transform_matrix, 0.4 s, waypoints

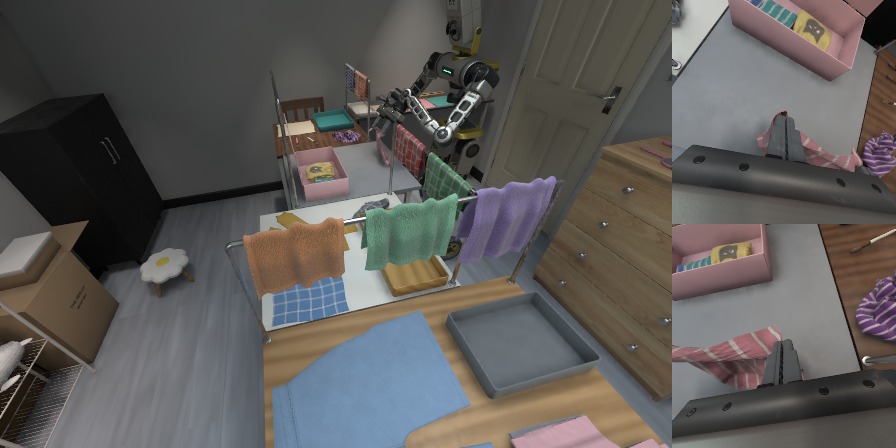R 445 -150 950, 65 5 -76, 8 -100 0, 2. L 458 46 991, 58 -1 -81, 21 -97 16, 1. Base. Camera 981 1453 1583, -12 -76 -64, -98 21 -6
right matrix: 0.754 0.081 0.651 0.445 0.062 -0.997 0.053 -0.150 0.654 0.001 -0.757 0.950; gripper: 0.002
left matrix: 0.784 0.209 0.584 0.458 0.262 -0.965 -0.006 0.046 0.563 0.158 -0.811 0.991; gripper: 0.001
base: 0.000 0.000 0.000

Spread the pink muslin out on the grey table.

right matrix: 0.753 0.084 0.653 0.446 0.065 -0.996 0.054 -0.151 0.655 0.002 -0.756 0.950; gripper: 0.003
left matrix: 0.786 0.206 0.584 0.460 0.257 -0.966 -0.005 0.046 0.563 0.154 -0.812 0.991; gripper: 0.000
